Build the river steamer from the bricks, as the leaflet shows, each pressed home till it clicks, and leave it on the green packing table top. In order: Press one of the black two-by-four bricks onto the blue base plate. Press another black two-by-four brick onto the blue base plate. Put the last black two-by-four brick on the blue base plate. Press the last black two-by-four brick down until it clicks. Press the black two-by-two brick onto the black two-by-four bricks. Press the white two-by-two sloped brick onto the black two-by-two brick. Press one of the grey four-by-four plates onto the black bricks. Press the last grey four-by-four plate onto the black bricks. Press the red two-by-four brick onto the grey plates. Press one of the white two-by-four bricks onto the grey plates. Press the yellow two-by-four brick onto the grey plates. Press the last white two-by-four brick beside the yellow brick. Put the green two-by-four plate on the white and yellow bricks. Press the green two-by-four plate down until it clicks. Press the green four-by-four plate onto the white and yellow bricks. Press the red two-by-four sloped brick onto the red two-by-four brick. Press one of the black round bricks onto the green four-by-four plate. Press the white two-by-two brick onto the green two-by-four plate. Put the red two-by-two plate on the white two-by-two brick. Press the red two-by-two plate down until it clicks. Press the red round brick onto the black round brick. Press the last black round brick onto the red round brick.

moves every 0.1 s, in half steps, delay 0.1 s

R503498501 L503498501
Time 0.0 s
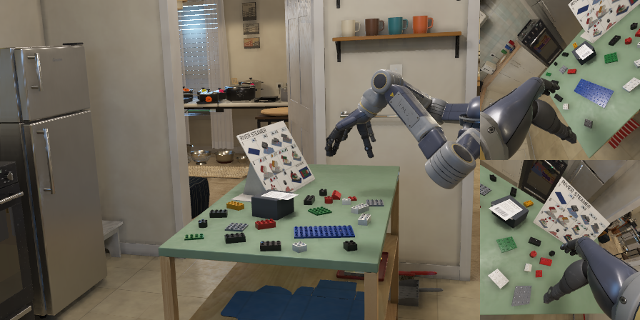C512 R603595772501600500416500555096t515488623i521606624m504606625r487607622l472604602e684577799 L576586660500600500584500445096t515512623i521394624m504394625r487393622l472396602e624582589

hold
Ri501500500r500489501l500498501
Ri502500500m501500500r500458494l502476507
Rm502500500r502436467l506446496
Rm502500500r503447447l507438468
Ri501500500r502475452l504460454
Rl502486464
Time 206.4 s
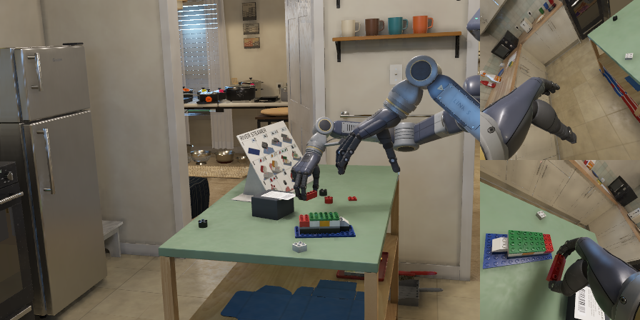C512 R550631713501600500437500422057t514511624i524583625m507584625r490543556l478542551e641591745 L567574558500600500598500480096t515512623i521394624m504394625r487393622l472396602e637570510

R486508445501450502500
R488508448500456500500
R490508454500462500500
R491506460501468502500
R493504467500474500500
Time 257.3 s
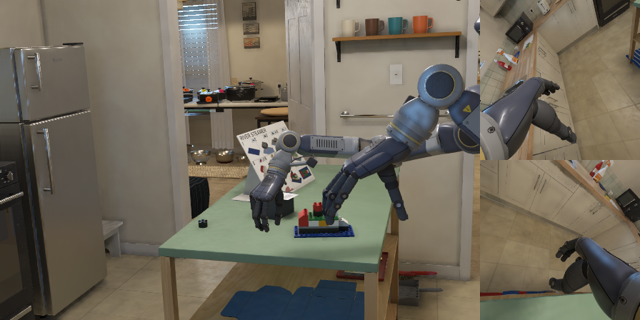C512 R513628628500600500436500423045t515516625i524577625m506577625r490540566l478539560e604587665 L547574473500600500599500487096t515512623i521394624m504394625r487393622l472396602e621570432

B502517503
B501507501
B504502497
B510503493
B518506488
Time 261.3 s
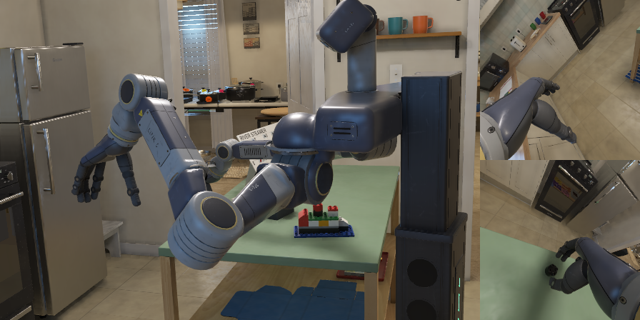C512 R459641719500600499420501560045t515516625i524577625m506577625r490540566l478539560e551584670 L432574519500600500586500449096t515512623i521394624m504394625r487393622l472396602e483570450

R501524509501518502500
hold
hold
R502500499502500499500
R502500499
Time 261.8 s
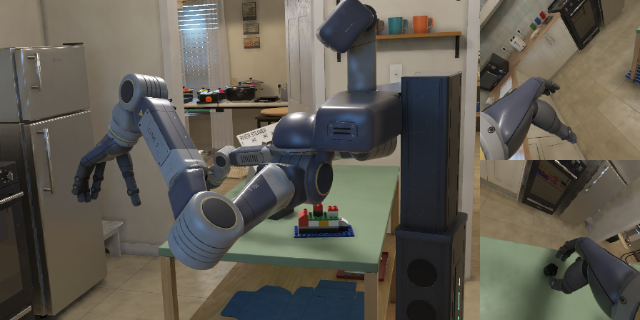C512 R459646722500600500428500569045t515516625i524577625m506577625r490540566l478539560e548585668 L432574519500600500586500449096t515512623i521394624m504394625r487393622l472396602e483570450

hold
R503500501t500504500i499497500m500497500
R502514499t501508499m500496499
R499528498t500504500m500497500
R499528498t500505500i500496500m500495500
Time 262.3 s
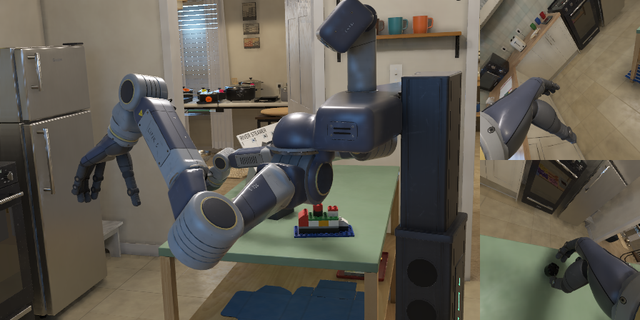C512 R458648722500600500428500569038t515521624i523575625m506574625r490540566l478539560e547586668 L432574519500600500586500449096t515512623i521394624m504394625r487393622l472396602e483570450

R502522499t500503500i500496500
R503512501t500504500i500496500m500495500
Rt500504500i500496500m500495500
R503498498t500504500i500496500m500495500
Rt500501500i500496500m500498500
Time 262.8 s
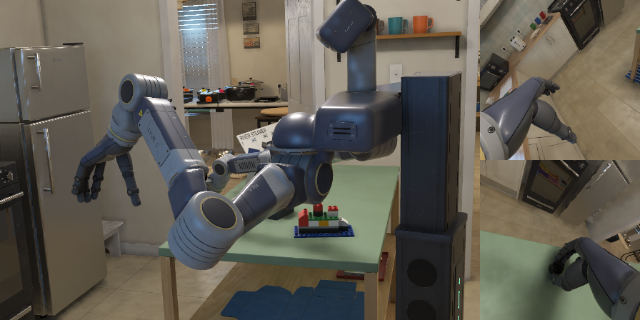C512 R458653722500600500427500569028t515525625i523569625m506568626r490540566l478539560e545588666 L432574519500600500586500449096t515512623i521394624m504394625r487393622l472396602e483570450

Rt500499500i500496500m500500499
R502496499t500512497i500496499m500494498r500500499l500500499
R502486499t502524493i499491498m500489496r500500497l501500497
R505470497t502526492i499491497m499489496
R525450491498508501500t502522493r500500497l501501497
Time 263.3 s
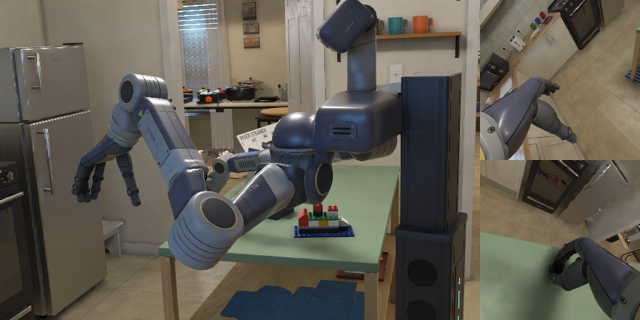C512 R458651722500600500427500569024t515527624i524567625m507566625r490540564l479539558e545588666 L432574519500600500586500449096t515512623i521394624m504394625r487393622l472396602e483570450

R548438486498518501500t502522493i498490497m499488496r500500497l501501497e566472536
R568440480500522500500t502523493i498489497
R581450475499522498500t502526491i498487496m500486495r500500497l500500498
R589458472497524499500t503529489i498486496m500485494r500501497l500500498
R592464473499524498500t503530488i498485495m500484493l500500498
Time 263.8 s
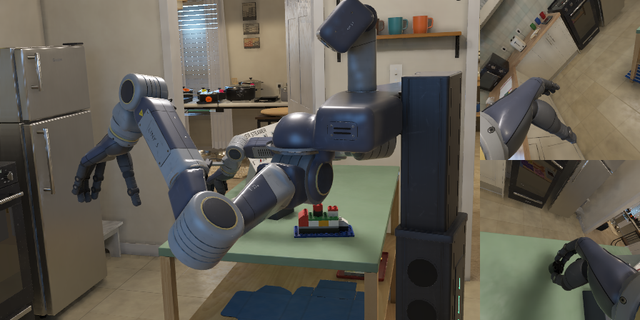C512 R474636717500600500441499580024t515528624i523567625m506566625r490540560l479540554e565582675 L432574519500600500586500449096t515512623i521394624m504394625r487393622l472396602e483570450

R593470472499524498500r500501497l500501498e578488507
R595476470497524499500e579488502
R595480470497524499500e573494496
R595482470499524498500r500501499l500501499e570500491
R597484469499524498500e570502487
